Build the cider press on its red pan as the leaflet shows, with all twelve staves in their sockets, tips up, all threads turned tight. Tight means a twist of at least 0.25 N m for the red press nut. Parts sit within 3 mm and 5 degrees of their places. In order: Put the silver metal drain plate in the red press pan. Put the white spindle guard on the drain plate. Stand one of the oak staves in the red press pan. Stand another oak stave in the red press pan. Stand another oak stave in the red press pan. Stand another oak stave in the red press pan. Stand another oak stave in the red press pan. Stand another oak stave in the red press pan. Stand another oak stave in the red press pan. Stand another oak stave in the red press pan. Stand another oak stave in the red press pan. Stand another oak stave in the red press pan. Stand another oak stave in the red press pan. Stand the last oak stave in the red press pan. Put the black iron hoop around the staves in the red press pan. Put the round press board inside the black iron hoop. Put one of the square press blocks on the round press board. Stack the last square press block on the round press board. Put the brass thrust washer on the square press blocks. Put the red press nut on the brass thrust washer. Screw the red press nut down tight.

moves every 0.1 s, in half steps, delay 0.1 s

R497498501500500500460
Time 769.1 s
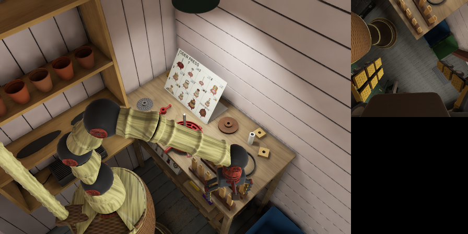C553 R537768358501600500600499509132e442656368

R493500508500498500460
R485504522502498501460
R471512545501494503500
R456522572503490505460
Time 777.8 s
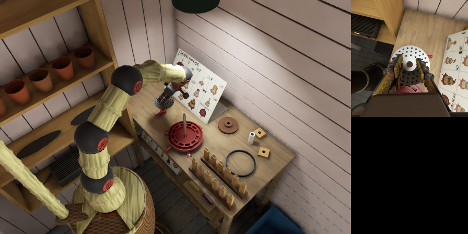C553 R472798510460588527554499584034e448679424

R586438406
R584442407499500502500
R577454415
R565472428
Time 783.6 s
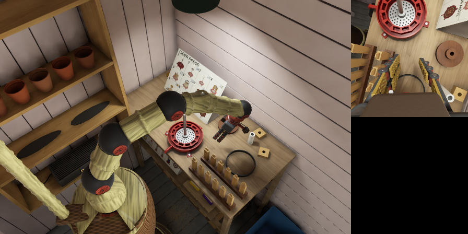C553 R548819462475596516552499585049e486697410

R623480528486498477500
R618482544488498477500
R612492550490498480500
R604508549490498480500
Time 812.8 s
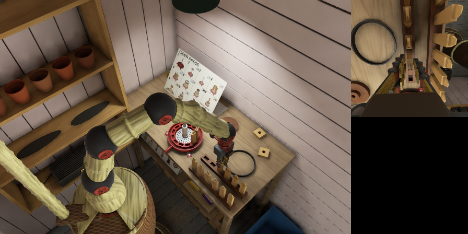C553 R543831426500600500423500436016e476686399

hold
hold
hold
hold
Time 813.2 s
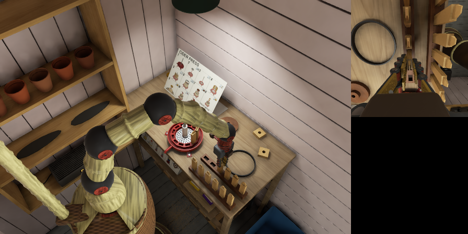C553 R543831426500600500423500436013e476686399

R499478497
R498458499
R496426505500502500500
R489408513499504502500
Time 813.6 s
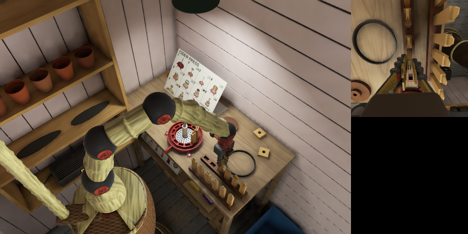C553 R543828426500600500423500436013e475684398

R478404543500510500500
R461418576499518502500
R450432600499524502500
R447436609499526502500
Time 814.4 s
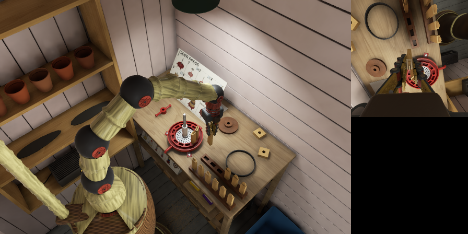C553 R529799457500600499409500457013e458672406

R446442605502526501500
R452448598502524501500
R460474580502520501500
R470504556502516501500
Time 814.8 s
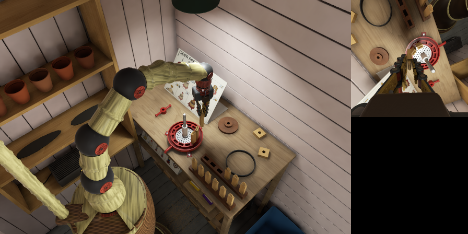C553 R519787479500600500403500475013e452670413

R483552528
R493588510
R497614497
R499616496500500500500
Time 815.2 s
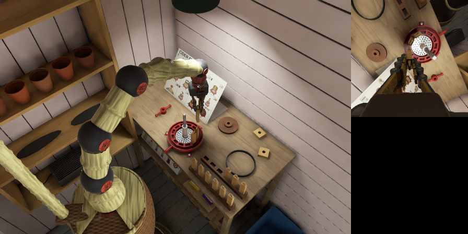C553 R516796487500600500402500482013e454675420

R497594495
R497568495
R497536495
R495520494
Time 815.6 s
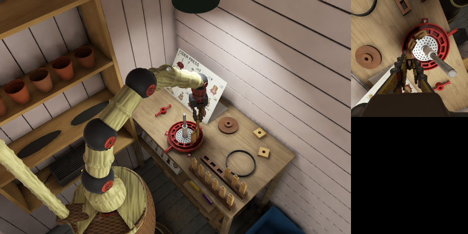C553 R516816487499600500402499482013e459683425

R499506497
R499500497
hold
hold
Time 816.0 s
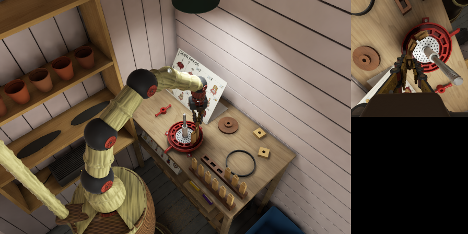C553 R516819487500600500402500482013e460685426

R499498497
R499504497
R499506496
R499508496
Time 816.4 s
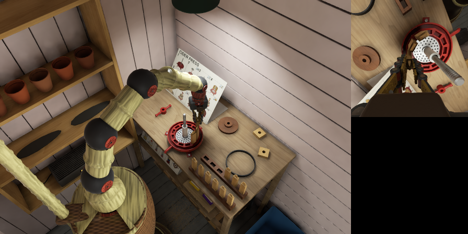C553 R516819487500600500402500482013e460685426

R499506497
R497508497
R499506497
R499508497
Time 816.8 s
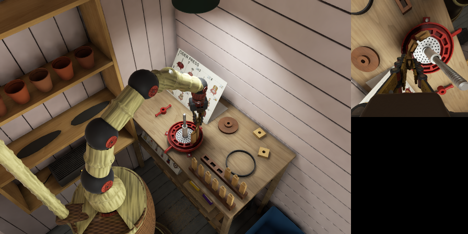C553 R516822487499600500402499482013e461686427

R499508497
R499508497
R499508497501500498515
R497508497
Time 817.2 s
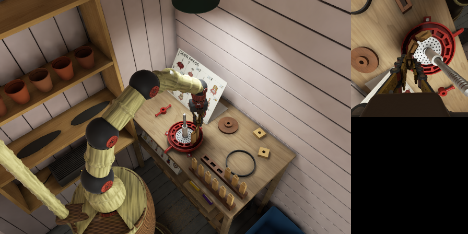C553 R516824487499600500402499482013e462688428

R497506497
Re501518503
hold
hold
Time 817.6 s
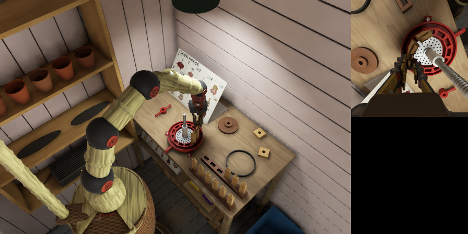C553 R516826487500600500402500482015e462689428

hold
hold
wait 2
R499482497
R499462497
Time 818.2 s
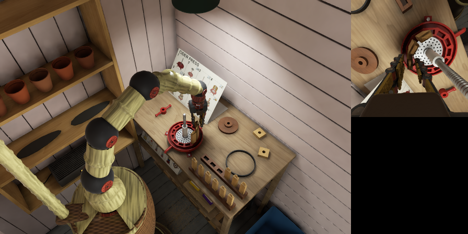C553 R516826487500600500402500482028e461689428

R499434497
R497420495
R504426487500498500500
R512450470499494502500
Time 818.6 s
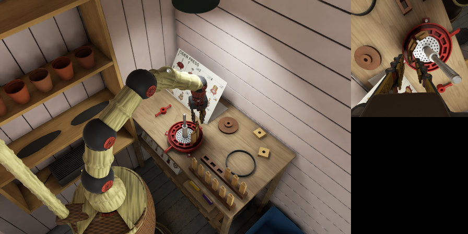C553 R516815487501600500402501482028e458683425

R528478444499488502500
R542494421499484502500
R553504397500480500500
R556506388500476500500
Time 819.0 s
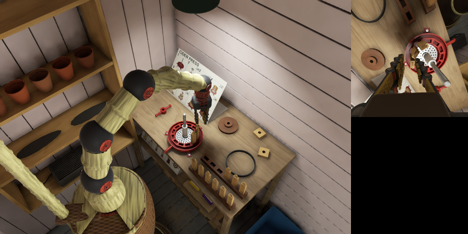C553 R521809477500600500403500475028e459679418

R556506381500476500500
R557506384500476500500
R557506384498476499500
R559506386498476499500
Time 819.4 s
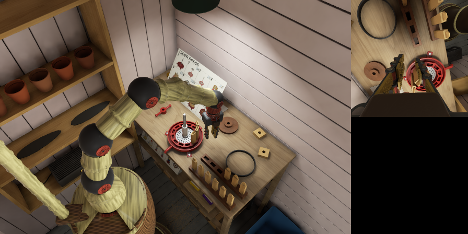C553 R533811454499600501409500459028e464678408

R559506384499476497500
R559506384501476498500
R553506393501476498500
R546506407498480499500
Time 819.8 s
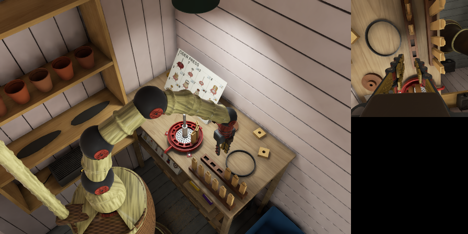C553 R544813431499600501417500444028e470678398

R531514434498486499500
R518522462498492499500
R507522483
R499514496
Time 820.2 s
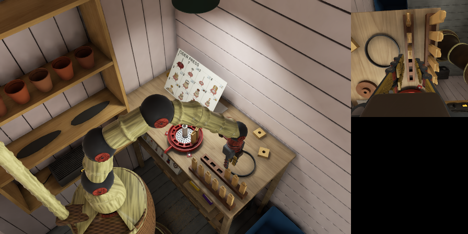C553 R552817416499600501423500436028e475681392

R496506499
hold
hold
hold
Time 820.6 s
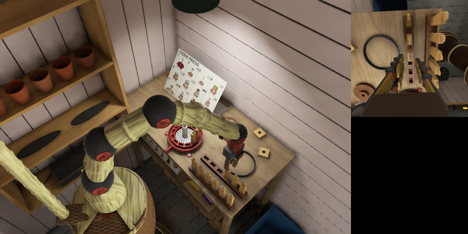C553 R552819416499600500424499435028e476682392

R499496497
R499502497
R497514495501498498500
R495530494
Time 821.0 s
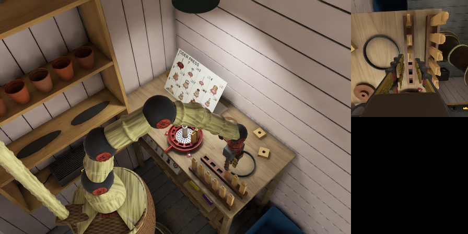C553 R552820416499600500424500435028e476682392

R495542494
R497544497500500500472
R499538497
R498524499
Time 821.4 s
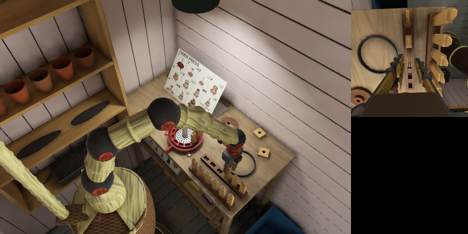C553 R552829415499600500424500435028e480686393

R497510497
hold
hold
hold
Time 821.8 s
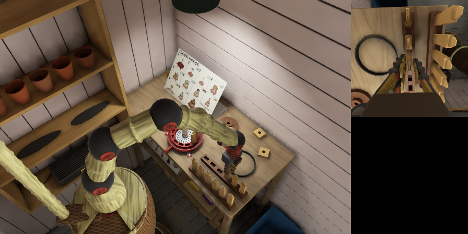C553 R552831415500600500424500435014e481688393

hold
hold
hold
hold
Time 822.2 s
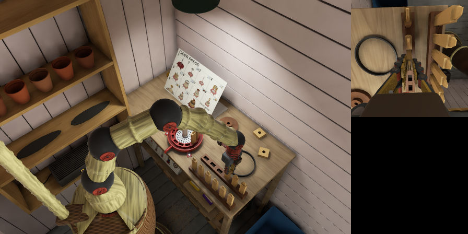C553 R552831415500600500424500435013e481688393

R498480499
R498458499
R499424497
R496400499
